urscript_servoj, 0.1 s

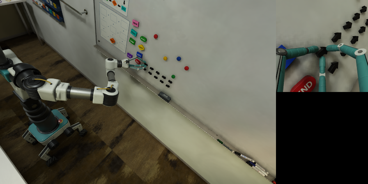R joints 93 55 -108 102 -6 -88 -96, 784 -446 1031, 77 -64 -4, -32 -33 -89, 22, tips 0 -16 199, 16 9 200, -15 10 199. Torso joints 254. Base. Camera -44 -821 1819, 56 24 -79, 60 -78 19
servoj([1.6199, 0.9633, -1.8905, 1.7824, -0.1082, -1.5367, -1.6827])
rq_move(223)
set_thumb([0.000, -0.016, 0.199])
set_index([0.016, 0.009, 0.200])
set_middle([-0.015, 0.010, 0.199])
set_torso([0.254])
set_base([0.000, 0.000, 0.0000])

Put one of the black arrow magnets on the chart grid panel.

servoj([1.6195, 0.9584, -1.8903, 1.7711, -0.1055, -1.5263, -1.6836])
rq_move(217)
set_thumb([0.000, -0.021, 0.201])
set_index([0.016, 0.009, 0.199])
set_middle([-0.017, 0.009, 0.200])
set_base([0.000, 0.000, 0.0004])
